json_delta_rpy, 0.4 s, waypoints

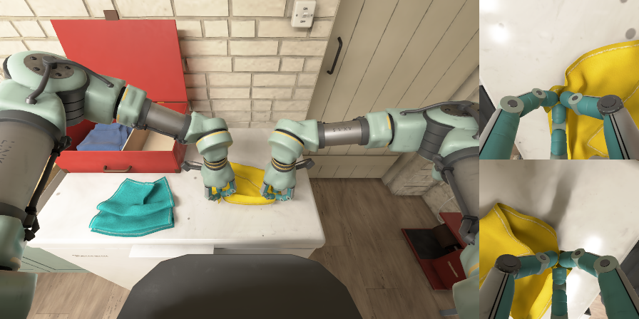R 446 -111 51, 0 0 -100, -98 18 0, 2, tips 0 -10 143, 7 4 141, -8 5 142. L 452 60 51, 0 0 -100, 94 34 0, 2, tips 0 10 143, 9 -5 143, -6 -4 142. Base. Head 0 48. Camera 106 -1 600, 67 0 -75, 0 -100 0

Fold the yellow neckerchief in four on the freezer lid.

{"right": {"position": {"x": 4.2, "y": -0.2, "z": 7.8}, "grip": 0.07, "thumb": {"thumb_x": 0.0, "thumb_y": 18.1, "thumb_z": -11.2}, "index": {"index_x": -21.0, "index_y": -12.3, "index_z": -16.3}, "middle": {"middle_x": 21.9, "middle_y": -13.3, "middle_z": -17.5}}, "left": {"position": {"x": 2.4, "y": 0.4, "z": 8.6}, "rotation": {"roll": 0.0, "pitch": 0.1, "yaw": 0.1}, "grip": 0.09, "thumb": {"thumb_x": 0.0, "thumb_y": -17.6, "thumb_z": -10.3}, "index": {"index_x": -24.3, "index_y": 13.8, "index_z": -19.8}, "middle": {"middle_x": 21.7, "middle_y": 13.1, "middle_z": -18.1}}, "base": {"forward": 0.0, "left": 0.1, "turn_left": 0.0}}
